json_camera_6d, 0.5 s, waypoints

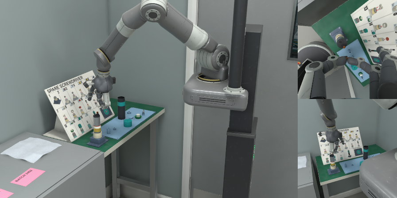R -238 33 2009, -10 86 50, -46 -49 74, 0, tips 0 -14 158, 30 95 176, 0 10 160, -30 100 175. Base. Camera 899, 0 -94 -34
{"arm": {"position": [-0.238, 0.033, 2.009], "rotation": [-0.881, 0.158, -0.446, -0.462, -0.488, 0.740], "gripper": 0.000, "thumb": [0.000, -0.014, 0.158], "index": [0.030, 0.095, 0.176], "middle": [0.000, 0.010, 0.160], "ring": [-0.030, 0.100, 0.175]}, "base": [0.000, 0.000, 0.000]}

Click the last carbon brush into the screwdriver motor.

{"arm": {"position": [-0.268, 0.055, 1.980], "rotation": [-0.466, 0.299, -0.833, -0.866, -0.349, 0.359], "gripper": 0.000, "thumb": [0.000, -0.010, 0.156], "index": [0.030, 0.094, 0.176], "middle": [0.000, 0.004, 0.156], "ring": [-0.030, 0.099, 0.175]}, "base": [0.000, 0.000, 0.000]}
